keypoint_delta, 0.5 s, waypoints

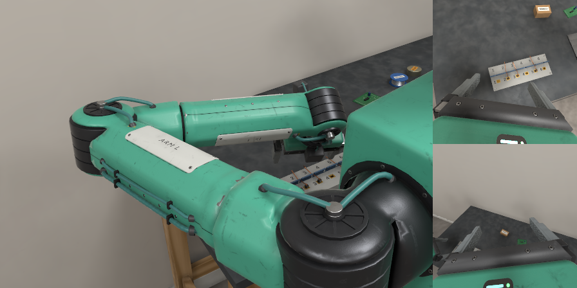R 418 264 979, -64 47 61, 59 -21 78, 110. L 151 614 774, -4 86 52, 100 1 6, 110. Camera 1601, -4 59 80, 100 6 0

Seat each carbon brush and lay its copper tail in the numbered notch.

R501500500499501501499500501 L487459487525505464526509512
